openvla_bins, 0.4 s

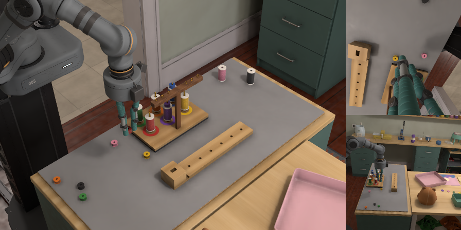R -130 36 1407, 2 74 67, -98 15 -14, 19. Camera 1136, -2 -74 -67

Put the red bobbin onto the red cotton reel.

150 64 141 128 128 128 31
